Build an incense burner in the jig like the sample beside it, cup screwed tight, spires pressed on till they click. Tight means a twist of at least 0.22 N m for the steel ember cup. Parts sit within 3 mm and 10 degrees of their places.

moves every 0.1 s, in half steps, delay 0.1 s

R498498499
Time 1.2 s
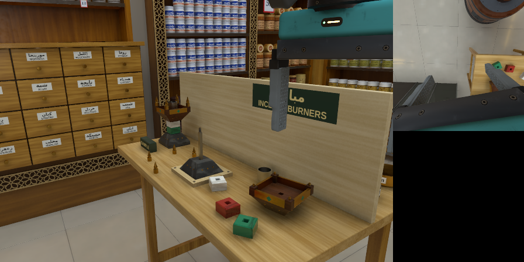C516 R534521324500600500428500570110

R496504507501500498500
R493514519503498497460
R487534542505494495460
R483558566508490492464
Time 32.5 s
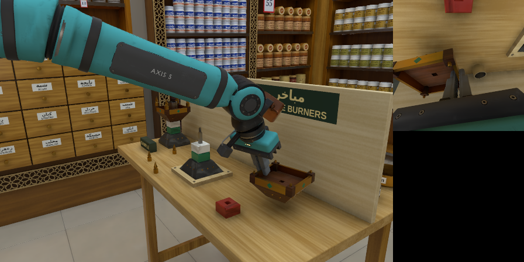C516 R541574423532589532430500572006

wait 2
R496494499
R496488501
R493476504499502498500
R481462518499504498500
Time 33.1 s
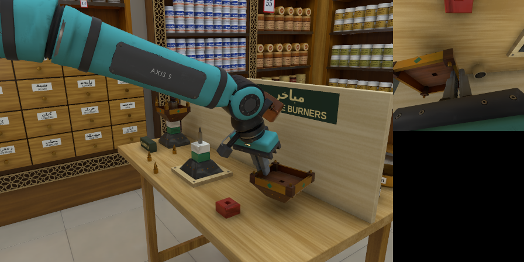C516 R541574423532589531430500572006

R463446538499506498500
R445436558499508498500
R430430577499510498500
R424430585499510498500
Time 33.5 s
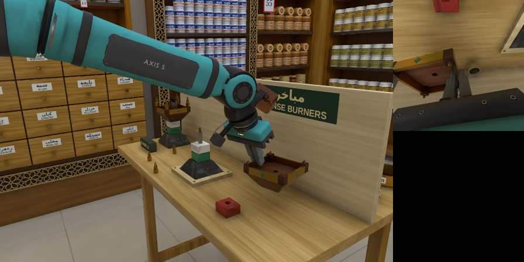C516 R537568427534589530433501574006

R418428590499510498500
R416428592498510499500
R415428594498510499500
R417428594498510499500
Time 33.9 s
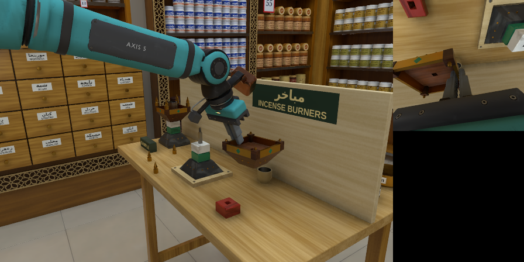C516 R525557441536589527437502578006

R417428594499510498500
R418428592501510498500
R416428592501510498500
R418434592501508498500
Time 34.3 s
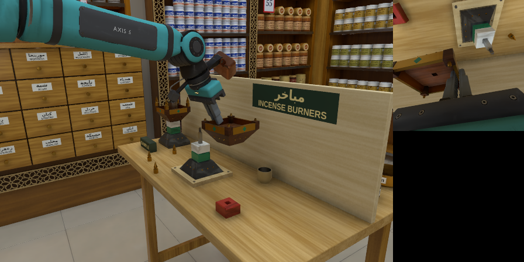C516 R512547456538589524442503581006

R422446593501508498500
R429462589500506500500
R440478579502506501500
R453494562
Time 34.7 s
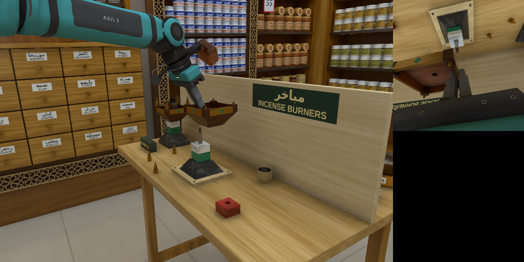C516 R500538471539589522446503584006

R467506545504502501500
R478512527
R488512515502502501500
R494508507
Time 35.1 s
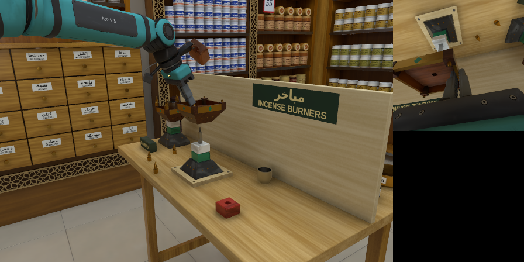C516 R493539480539589523447501585006

hold
R499500498
hold
hold
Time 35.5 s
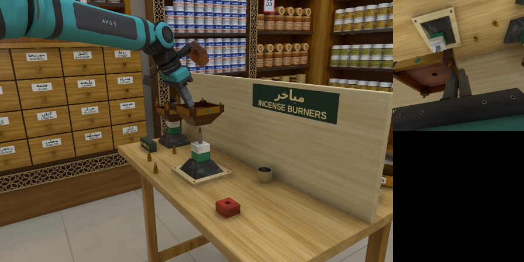C516 R493540481539589523448500585006

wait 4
R501494496
hold
hold
R499496498
R499496498
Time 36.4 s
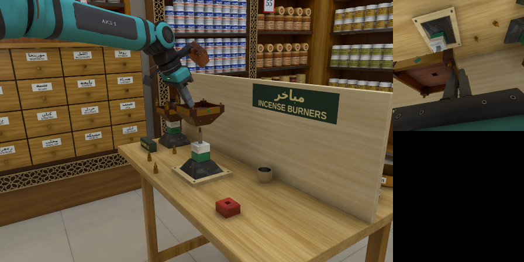C516 R493540481539589523448500585006

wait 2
R501504498
R502512499
R502520499
R502524499
R501528498
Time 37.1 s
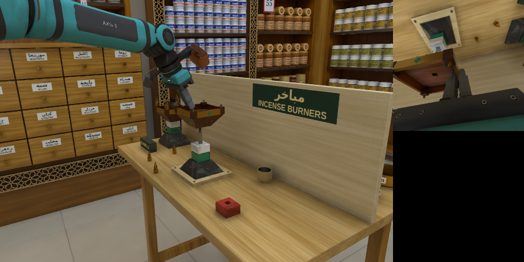C516 R493542481539589523448500585006

R499532498
R499538498
R499542498
R499544498
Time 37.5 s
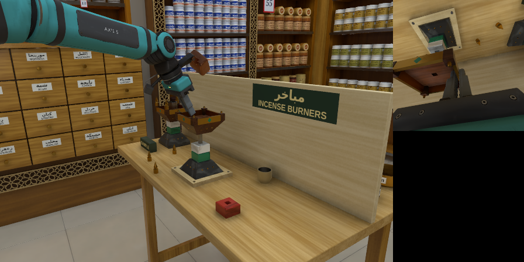C516 R493548481539589523448500585006

R499540498
R499530498
R499522498
hold
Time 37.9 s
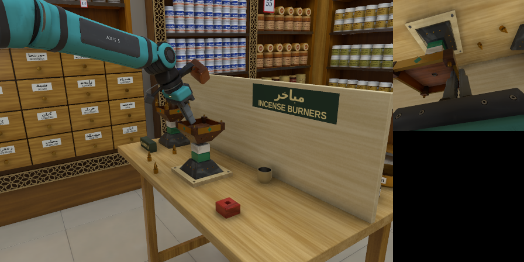C516 R493555481539589523448500585006

hold
hold
R501500498500500500516
hold
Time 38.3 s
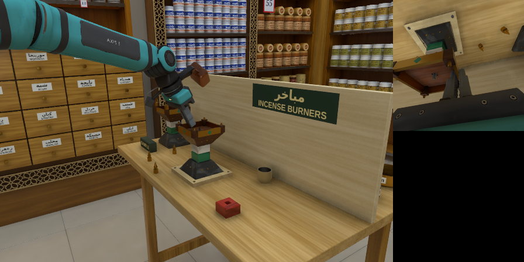C516 R493556481539589523448501585006

hold
R499498498
R499494498
R497482497
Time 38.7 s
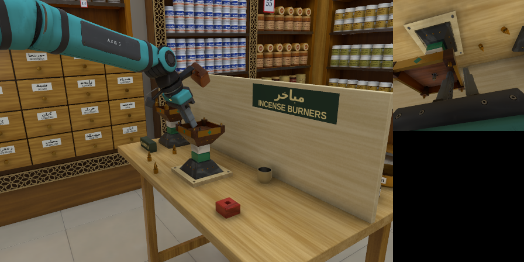C516 R494557481539589523448501585022

R495466495
R491452494499492502500
R492446492497480503500
R497452489493468504500
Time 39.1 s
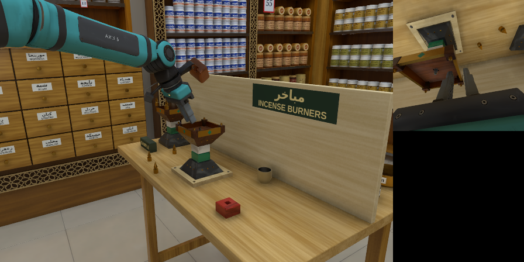C516 R493552480538589523447501585022

R504464486490458508500
R511474482490452508500
R516482479487450509538
R524486473488450507500
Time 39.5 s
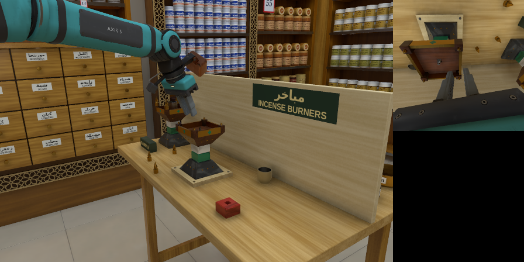C516 R493547478529592526429503571022

R527490470486450507500
R531492467486448505500
R534492466486448505500
R536494464485448502500
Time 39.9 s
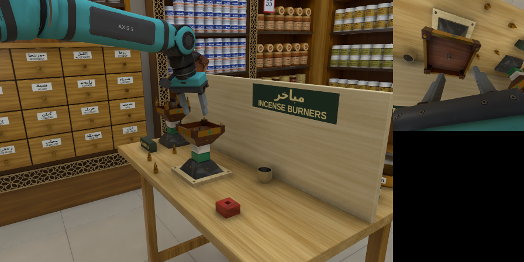C516 R498545474519595526412504548060

R536496464485450502500
R536498464485450500500
R537498462485450500500
R537498462484448498500
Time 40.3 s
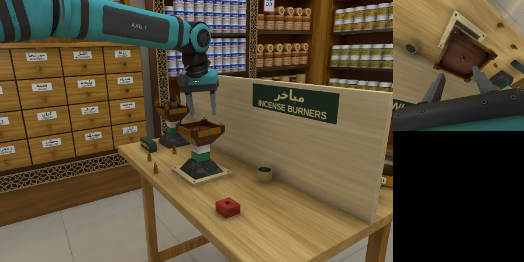C516 R504545469511597522403506521060

R537498462484448498500
R538502465484450498500
R538504465485450496500
R538504465485450494500
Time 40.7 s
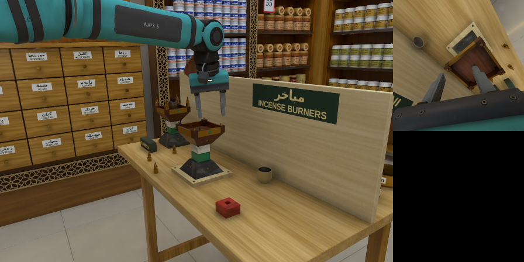C516 R510545463507598516401508493060

R538506465487450494500
R538508467487450494500
R540510467487450493500
R540512465486448490500
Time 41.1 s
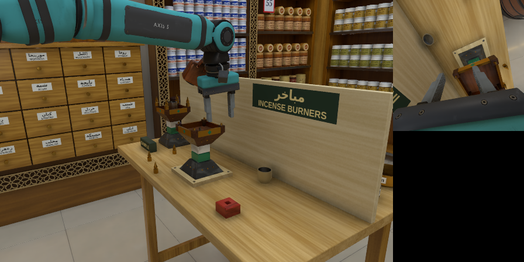C516 R516547458506599511407510465060

R538512467486448490500
R540514467488450491500
R542514468489450489500
R542516466490450489500
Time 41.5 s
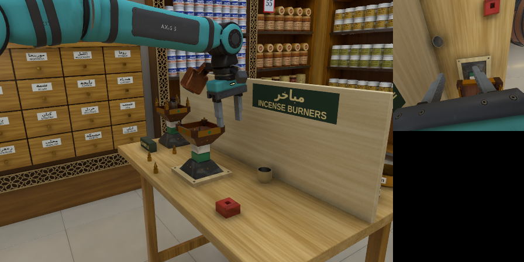C516 R523549453509599506421511440060

R542516466491450487500
R542516466491450487500
R543516464491450485500
R543518464494450484500
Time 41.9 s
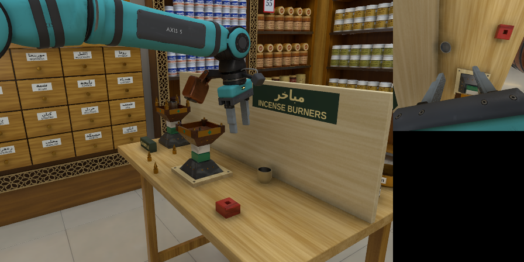C516 R530552447514599505441512420060

R543518464494448484500
R542518468496450484500
R541518469496450484500
R538520475496450482500
